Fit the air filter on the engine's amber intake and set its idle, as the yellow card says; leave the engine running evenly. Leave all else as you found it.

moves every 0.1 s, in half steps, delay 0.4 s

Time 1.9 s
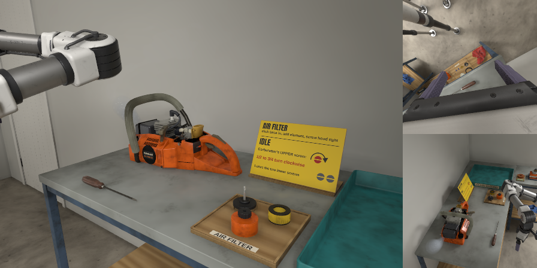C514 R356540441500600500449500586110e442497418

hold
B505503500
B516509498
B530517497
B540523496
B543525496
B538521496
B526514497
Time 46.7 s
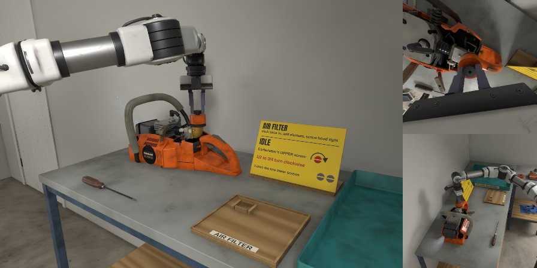C514 R496545496500600500599500489026e480491407

R500500497499614498500
R500500497499614498500
R500500497499614498500
R500500497499614498500
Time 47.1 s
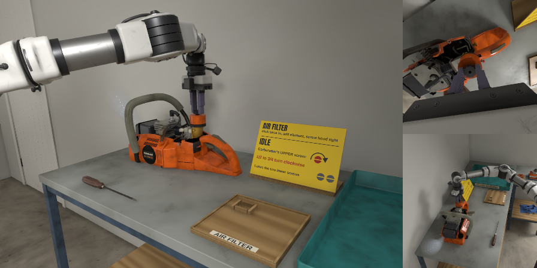C514 R496545496500600500558500418026e480489406

R500500497499614498500
R499500498499616498500
R499500498499616498500
R499500498500614500500
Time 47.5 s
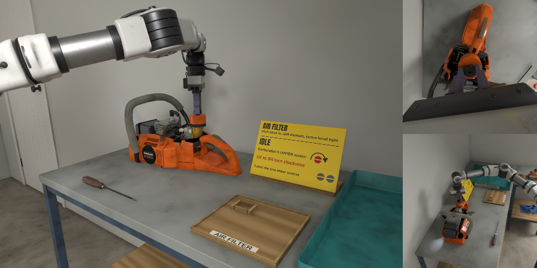C514 R496545496500600500479500402026e479487406

R500500500500606500500
R500500500500568500500e500500503
R500500500500526500500
hold
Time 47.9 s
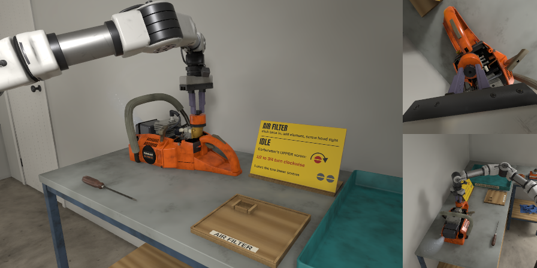C514 R496545496500600500413500450026e479484407

hold
R502500499500500500512
hold
hold
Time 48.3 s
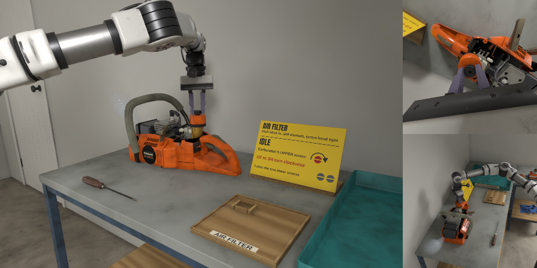C514 R496545496500600500401500488026e478483407

hold
R500500500
hold
R498500501500492500500
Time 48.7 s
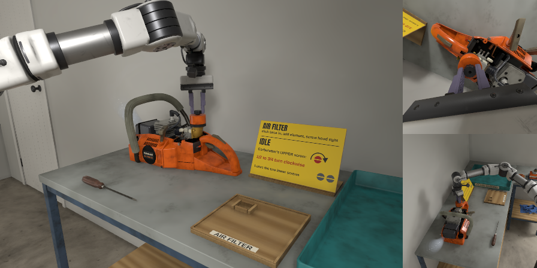C514 R496545496500600500401500488026e478483407

R500500500500454500500
R502500499500412500500
R502500499500390500500
R500502500500386500500
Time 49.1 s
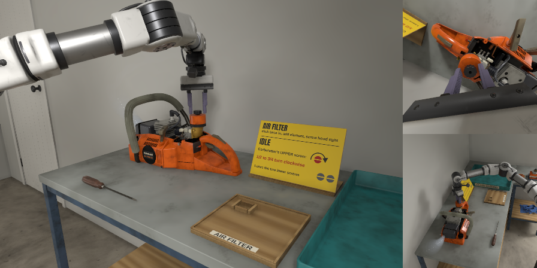C514 R496545496500600500401500488038e478483407

R500500500500386500500
R500500500499386498500
R500500500499386498500
R500500500498386501500
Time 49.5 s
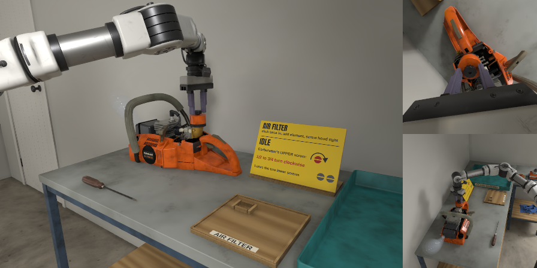C514 R496545496500600500427500432038e479485406

R500500500498386501500
R500500500500386500500
R500500500500384500500
R500500500500384500500
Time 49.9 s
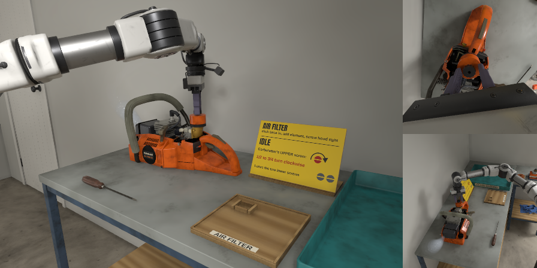C514 R496545496501600500501500400038e479487406

R498500501500386500500
R500500500500386500500
R500500500498386501500
R500500500498386501500
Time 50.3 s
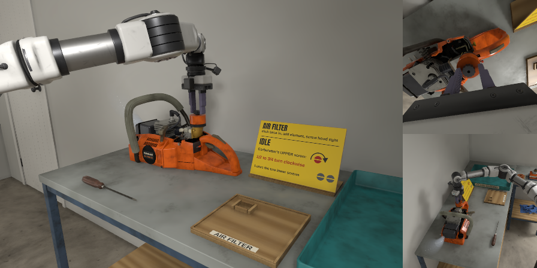C514 R496545495500600500575499434038e480489406

R500500500500386500500
R500500500500386500500
R500500500500386500500
R500500500498384501500
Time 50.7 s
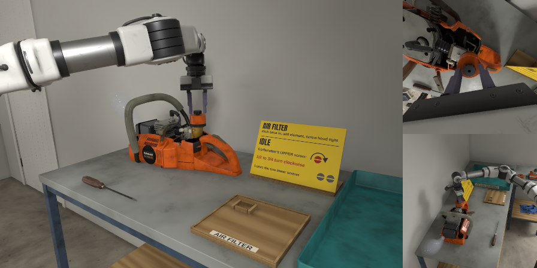C514 R496545496500600500599500511038e480491406

R500500500498384501500
R500500500500386500500
R500500500500386500500
R500500500500386500500
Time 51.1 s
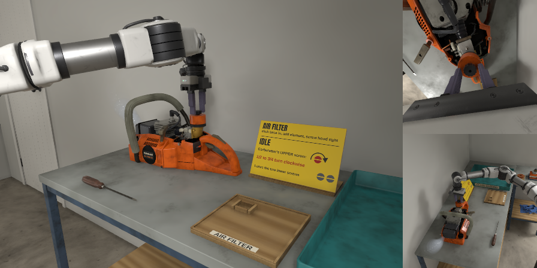C514 R496545496500600500559500581038e480492406

R500500500498386501500
R500502500498386501500
R500502500500386500500
R500500500500392500500
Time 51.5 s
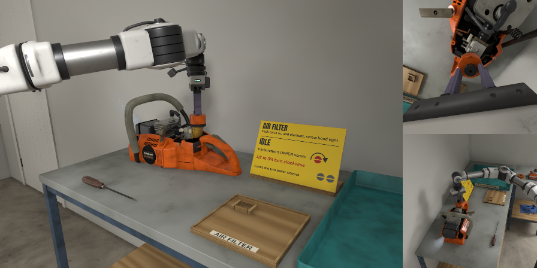C514 R496545496500600500479500598038e481493406

R500498500500432500500
R500500500500474500500
R500500500
R500500500500500500480
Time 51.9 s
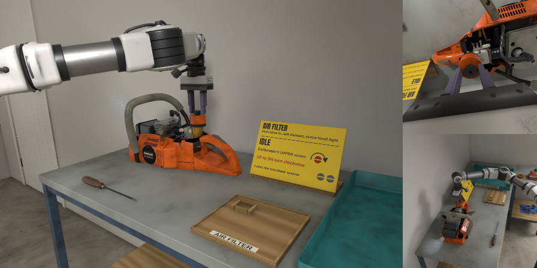C514 R496546496500600500414500551038e481495406

hold
hold
hold
hold
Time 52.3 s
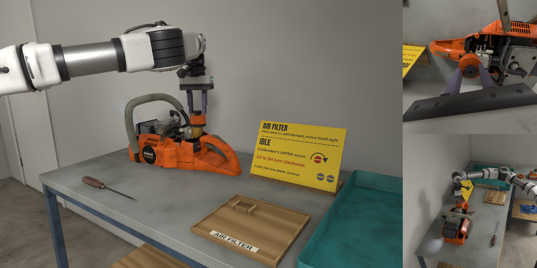C514 R496545496500600500405500532038e481495406

hold
hold
hold
R502500499500546500500
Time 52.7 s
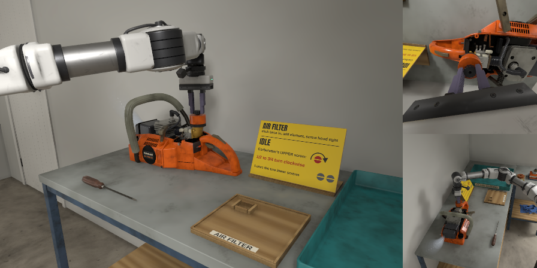C514 R496545496500600500405500532026e481495406

R502500499500592500500
R502500499499614498500
R503500500499616498500
R504500499502616499500
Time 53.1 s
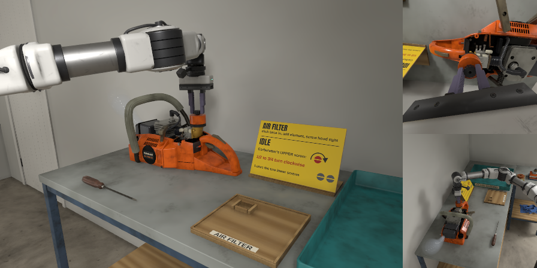C514 R496545496500600500406500535026e481495406

R503500497500616497500
R503500497499616498500e500500500
R503500497500616500500
R505500496499618498500
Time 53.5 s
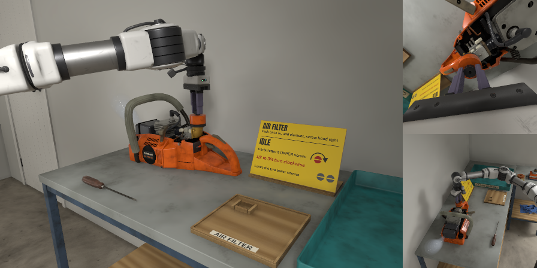C514 R496545496500600500460500592026e480494407

R505500496499618498500
R503500495499616498500
R503500495499616498500
R503500495499616498500
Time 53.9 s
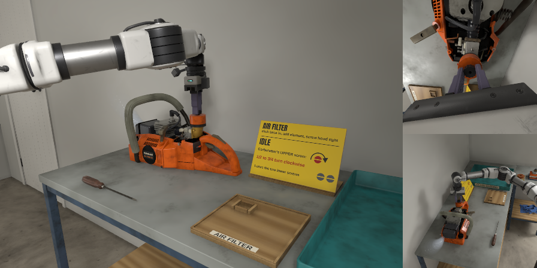C514 R496545496500600500541500591026e481493406

R503500495499616498500
R502500493499616498500
R502500493499616498500
R500500494499616498500
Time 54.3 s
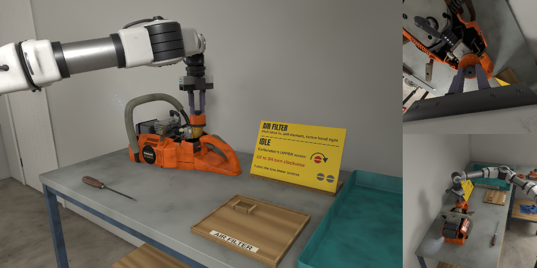C514 R496545496500600500595500531026e480492407

R500500494499616498500
R500500494499616498500
R500500494499616498500
R500500494497616500500
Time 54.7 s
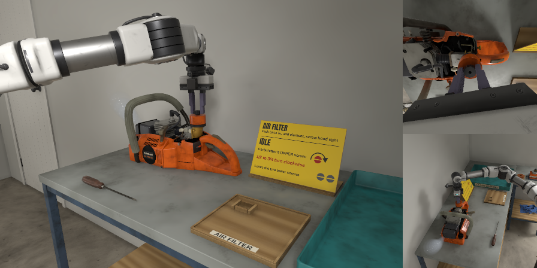C514 R496545496500600500591500460026e480490406

R499500496498616501500
R499500496500616500500
R499500496499616498500
R499500496500616500500
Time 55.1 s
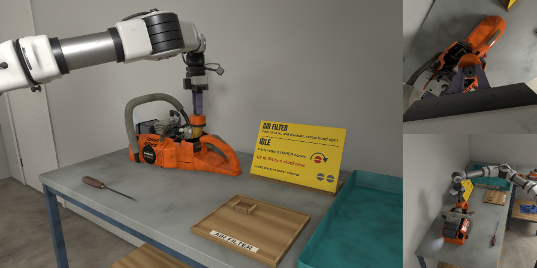C514 R496546496500600501521500402026e480488406

R500500497500616500500
R500500497500616500500
R500500497500610500500e498494501
R502500499500570500500
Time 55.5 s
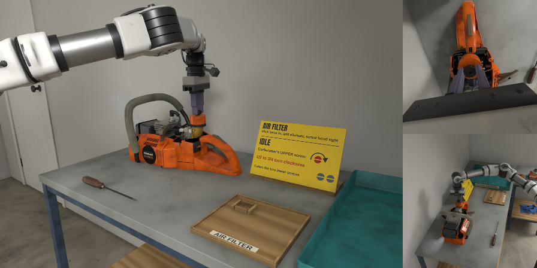C514 R496546496500600500442500419026e479486406

R502500499
R502500499499504498500
hold
hold
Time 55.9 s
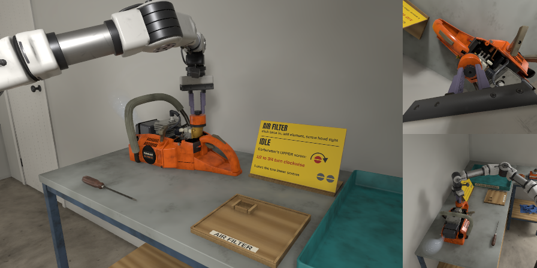C514 R496546496500600500403500477026e479484406

R502500499500500500512
hold
hold
hold
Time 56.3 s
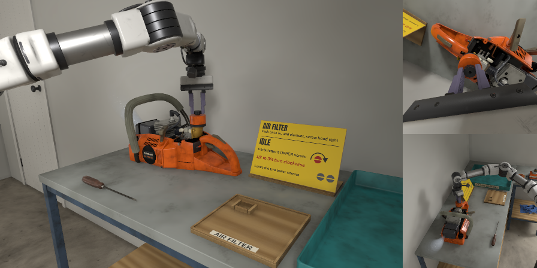C514 R496546496500600500401500488026e479484407

R500500500500492500500
R500500500500454500500
R499500498500412500500
R499500498500390500500
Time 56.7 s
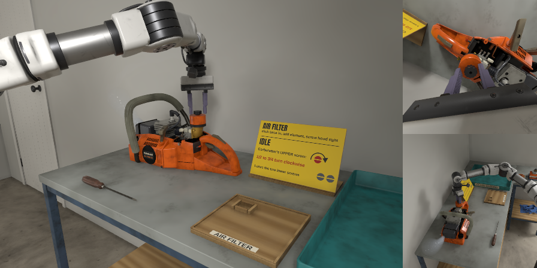C514 R496546495500600500401500489038e479484406

R500500500500386500500
R501500502500386500500
R500500500499386498500
R498500501499384498500
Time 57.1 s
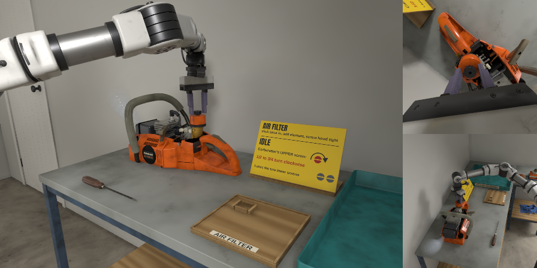C514 R496545495500600500409500458038e479485406

R500500500498384501500
R500502500498386501500
R500500500500386500500
R500500500500386500500
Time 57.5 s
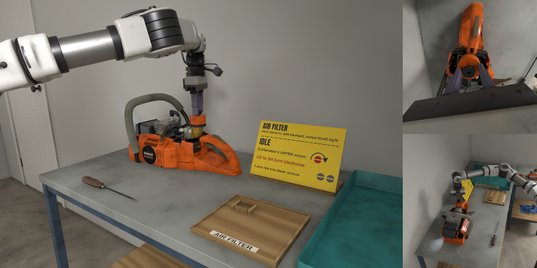C514 R496545495501600500480500402038e480487406

R500500500500386500500
R500500500500386500500
R500500500500386500500
R500500500498384501500
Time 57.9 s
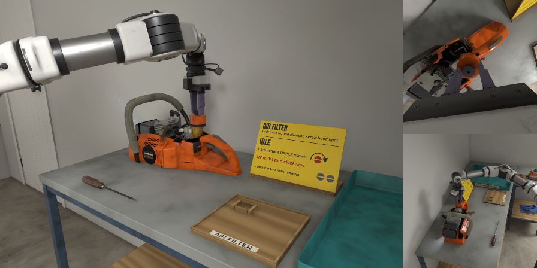C514 R496545495500600500560500420038e480489406

R500500500498384501500
R500500500500386500500
R500500500500386500500
R500500500500386500500
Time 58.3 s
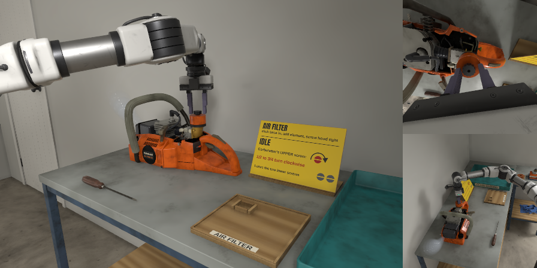C514 R496546495501600500599500490038e480491406

R498500501498386501500
R500500500498386501500
R500500500500386500500
R500500500500386500500
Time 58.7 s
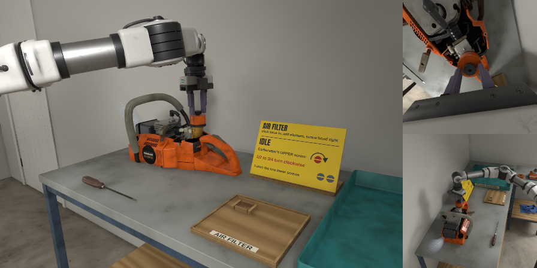C514 R496546495500600500581500559038e481492406

R500500500500384500500
R500500500498384501500
R500500500498386501500
R500500500500386500500
